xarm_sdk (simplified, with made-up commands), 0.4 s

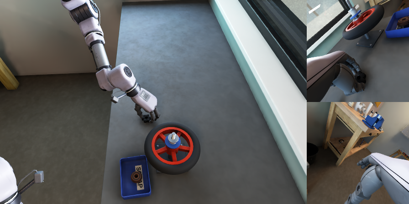R 619 68 81, 0 0 -100, 100 0 0, 96, tips 15 -12 123, 26 105 124, 5 106 125, -16 106 122, -40 102 103. L 305 481 16, 0 0 -100, -70 -72 0, 31, tips 15 -23 124, 22 -69 126, 5 -69 125, -11 -40 64, -27 -38 58. Base. Camera 789 349 735, -60 20 -77, 34 94 -1
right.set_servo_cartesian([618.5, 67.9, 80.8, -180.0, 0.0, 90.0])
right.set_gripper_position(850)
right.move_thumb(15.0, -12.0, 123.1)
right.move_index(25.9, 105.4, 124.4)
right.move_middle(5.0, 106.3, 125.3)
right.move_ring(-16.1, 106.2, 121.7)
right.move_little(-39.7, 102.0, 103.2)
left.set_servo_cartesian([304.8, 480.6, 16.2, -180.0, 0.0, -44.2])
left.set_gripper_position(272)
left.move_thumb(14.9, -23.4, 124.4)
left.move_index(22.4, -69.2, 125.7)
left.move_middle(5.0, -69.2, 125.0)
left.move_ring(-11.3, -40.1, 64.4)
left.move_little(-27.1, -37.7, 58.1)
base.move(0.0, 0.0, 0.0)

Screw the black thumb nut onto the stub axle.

right.set_servo_cartesian([618.8, 68.0, 81.0, -180.0, 0.0, 90.0])
left.set_servo_cartesian([305.4, 480.7, 40.8, -179.9, 0.0, -44.2])
left.set_gripper_position(131)
left.move_thumb(17.8, -51.4, 114.9)
left.move_index(21.5, -52.3, 120.7)
left.move_middle(5.0, -55.2, 119.9)
left.move_ring(-11.4, -40.1, 60.0)
left.move_little(-27.1, -37.7, 54.6)
